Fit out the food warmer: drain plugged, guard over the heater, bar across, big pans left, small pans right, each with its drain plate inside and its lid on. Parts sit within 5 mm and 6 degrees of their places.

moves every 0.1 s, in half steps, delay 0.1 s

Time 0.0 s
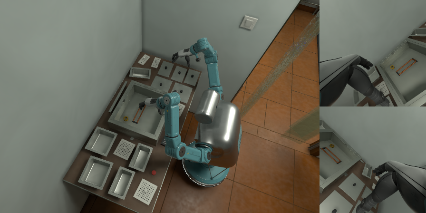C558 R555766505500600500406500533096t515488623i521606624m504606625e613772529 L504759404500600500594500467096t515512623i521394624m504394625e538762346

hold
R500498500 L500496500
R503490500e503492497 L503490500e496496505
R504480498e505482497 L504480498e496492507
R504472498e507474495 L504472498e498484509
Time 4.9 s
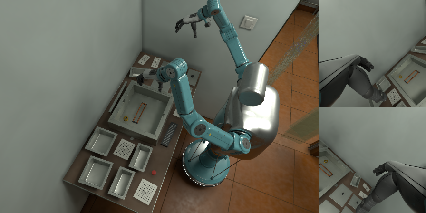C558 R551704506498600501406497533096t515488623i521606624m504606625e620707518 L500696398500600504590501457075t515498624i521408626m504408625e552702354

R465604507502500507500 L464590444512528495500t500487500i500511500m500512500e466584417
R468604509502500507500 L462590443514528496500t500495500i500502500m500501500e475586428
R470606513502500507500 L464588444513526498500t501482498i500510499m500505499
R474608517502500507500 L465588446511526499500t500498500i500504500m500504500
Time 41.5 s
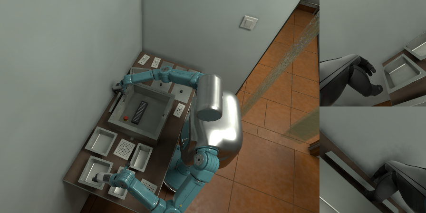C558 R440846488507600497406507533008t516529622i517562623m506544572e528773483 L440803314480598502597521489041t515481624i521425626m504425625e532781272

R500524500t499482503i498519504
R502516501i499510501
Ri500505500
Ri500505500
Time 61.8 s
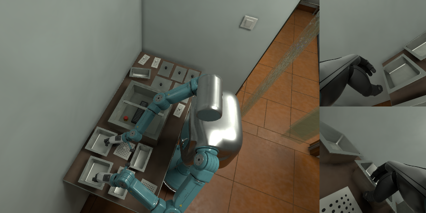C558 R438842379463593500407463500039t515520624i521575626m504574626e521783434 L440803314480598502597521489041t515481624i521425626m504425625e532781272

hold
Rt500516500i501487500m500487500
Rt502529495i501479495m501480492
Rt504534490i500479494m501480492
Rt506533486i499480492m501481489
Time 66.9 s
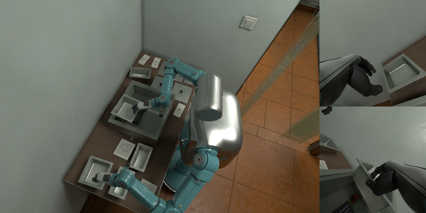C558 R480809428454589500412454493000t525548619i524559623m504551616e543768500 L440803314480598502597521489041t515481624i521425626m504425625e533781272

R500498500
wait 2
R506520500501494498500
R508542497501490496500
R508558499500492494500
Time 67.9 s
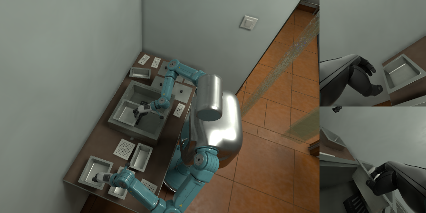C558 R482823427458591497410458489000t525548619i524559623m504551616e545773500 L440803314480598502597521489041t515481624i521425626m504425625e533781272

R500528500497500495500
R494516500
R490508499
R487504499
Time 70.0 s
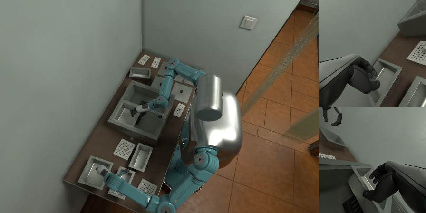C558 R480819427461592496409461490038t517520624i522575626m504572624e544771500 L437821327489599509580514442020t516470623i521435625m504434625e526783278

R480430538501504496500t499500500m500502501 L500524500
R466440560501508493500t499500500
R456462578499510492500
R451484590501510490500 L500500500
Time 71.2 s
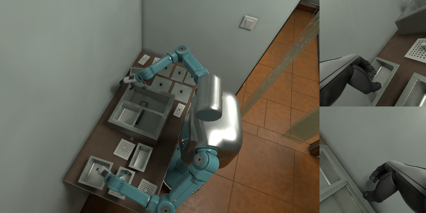C558 R459804477478598501403478509039t515520624i521574626m504574625e554750512 L437825327489599508580514441026t515473625i521433625m504433625e527784280

R493500523
R498500509
hold
hold
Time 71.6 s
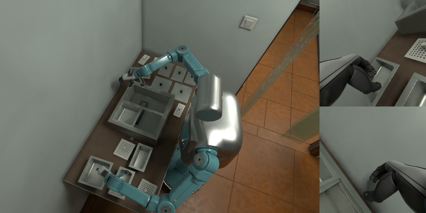C558 R457804481479598502403479510039t515520624i521574626m504574625e555749512 L437825327489599508580514441026t515473625i521433625m504433625e527784280

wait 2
L502524501
L503550503
L502566501
L500564500
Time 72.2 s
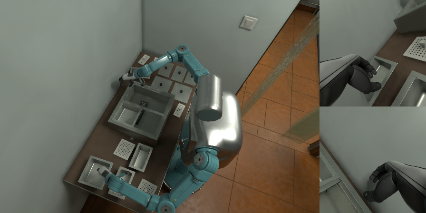C558 R457804481479598502403479510039t515520624i521574626m504574625e555749512 L438830327489599508580514441026t515473625i521433625m504433625e527786281

L502554501
L501540498
L501522498
L500508500
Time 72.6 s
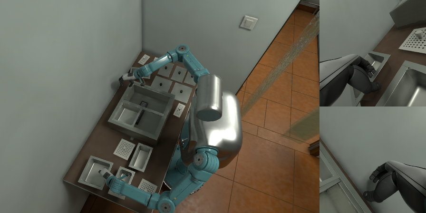C558 R457804481479598502403479510039t515520624i521574626m504574625e555749512 L438842327489599509580514441026t515473625i521433625m504433625e528790284

hold
hold
hold
Lt501482498i500512499m500513499
Lt505467489i500520493m501519491
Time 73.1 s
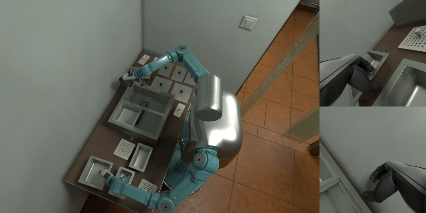C558 R457804481479598502403479510039t515520624i521574626m504574625e555749512 L438843327489599508580514441025t515473625i521433625m504433625e528790284

Lt505467487i499520492m501519490
Lt506467481i498520491m501518488
L500500500498502499500t505466475i498519490m501517487
Lt504466473
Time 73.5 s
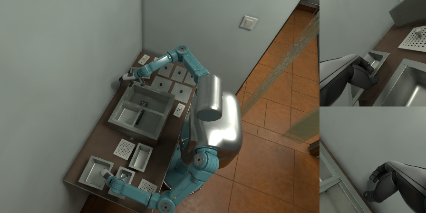C558 R457804481479598502403479510039t515520624i521574626m504574625e555749512 L438842327488599509579515441000t519455621i520442623m504446620e528790284

Li500519490
L501504498t501467475
hold
hold
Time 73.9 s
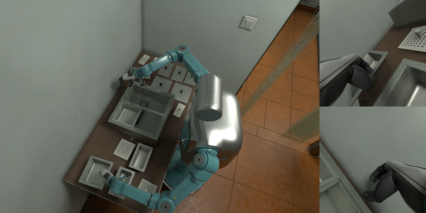C558 R458804481479598502403479510039t515520624i521574626m504574625e555749512 L438842327488599509579515440000t519452618i516441622m504445619e528790284

hold
L501500498501498498500
L501496498503500503500
L501490498505502510500
L501486498508506515500
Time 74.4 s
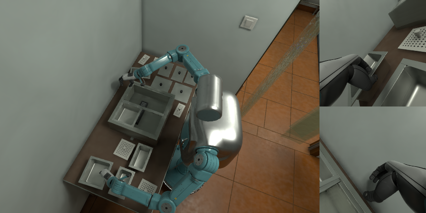C558 R457804481479598502403479510039t515520624i521574626m504574625e555749512 L438842327485598510578518440000t519452618i516441622m504446619e529790283

L503484497510510519500
L503482497512510523500
L501482498510510522500
L501480498508508518500
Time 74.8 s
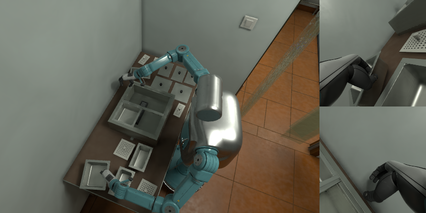C558 R457804481479598502403479510039t515520624i521574626m504574625e555749512 L438839327472594519570533437000t521451617i516440623m504448618e534792280

R500500500 L500468500506504511500t500471478
L500450500t497472479
L500430500t493474480
L499416502t491477482
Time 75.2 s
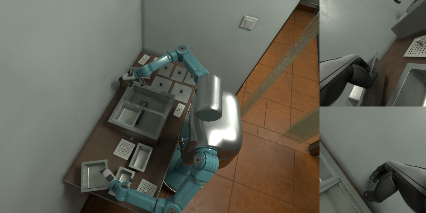C558 R457804481479598502403479510039t515520624i521574626m504574625e555749512 L438831327467592522566539436000t526446615i516440623m504452616e536791278

L499412502t490478483i504520491
L500418500t490478484
L498430499
L498446499
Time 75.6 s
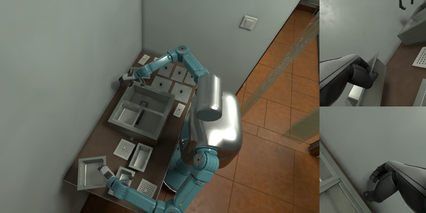C558 R457804481479598502403479510039t515520624i521574626m504574625e555749512 L438813327467592522566539436000t526446615i517440623m504452616e534785273

L499470502
L500490500
L500498500
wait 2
B498498502
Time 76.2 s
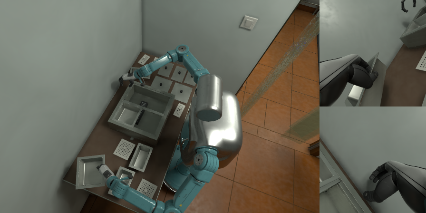C558 R457804481479598502403479510039t515520624i521574626m504574625e555749512 L437808327467592523566539436000t526446615i517440623m504452616e533782272

B492492507
B483483514
B474474521
B467466527
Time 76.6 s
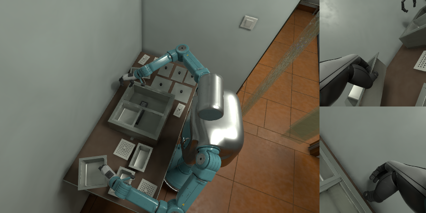C558 R459804481480598502402480508039t515520624i521574626m504574625e556749515 L442808327467592522568539438000t526446615i517440623m504452616e539782274

B462460532
B459456535
B458455537
L502498501499500502500 B458455537
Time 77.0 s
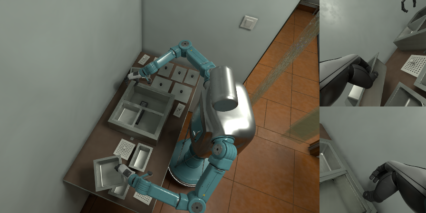C558 R468804484479598500402479499039t515520624i521574626m504574625e561749526 L466808328465592519573539444000t526446615i517440623m504452616e568782285

B460458534
B464462531
B470468526
B477475521
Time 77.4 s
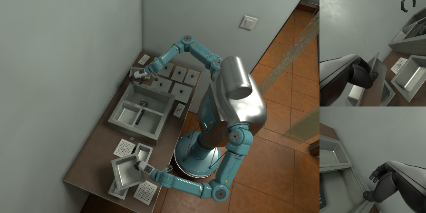C558 R478804487479598498403479489039t515520624i521574626m504574625e565749539 L492808333463592514579539452000t526446615i517440623m504452616e598782300

B484484514
B493493506
hold
L497500497
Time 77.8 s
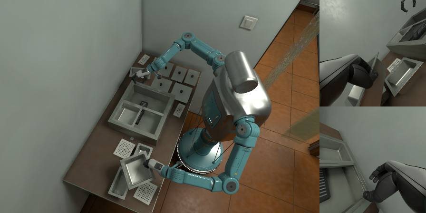C558 R481804489479598497404479484039t515520624i521574626m504574625e566749545 L503808335462592513581539456000t526446615i517440623m504452616e610782308

hold
hold
hold
hold
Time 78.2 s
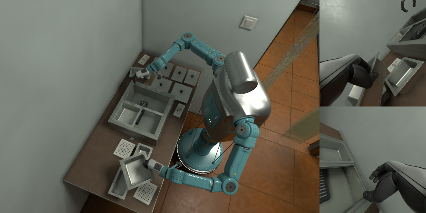C558 R481804489479598497403479484039t515520624i521574626m504574625e566749545 L502808335462592513581539456000t526446615i517440623m504452616e609782307

L505496525499508502500
L512494556497516503500
L517492584495522503500
L520492599495528503500
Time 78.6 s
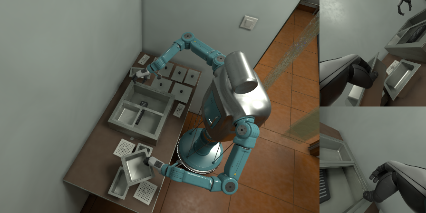C558 R481804489479598497403479484039t515520624i521574626m504574625e566749545 L503807341462592514578539451000t526446615i517440623m504452616e609783308

L522490609496530502500
L523490610497532503500
L523490610496532505500
L522490612496532505500
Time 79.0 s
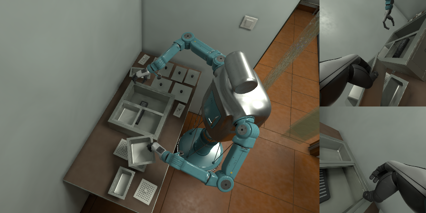C558 R481804489480598497403479484039t515520624i521574626m504574625e566749545 L508806363465592519565538435000t526446615i517440623m504452616e604785312

L522488612496532505500
L522490612496532505500
L523490610496532505500
L522492609498530506500
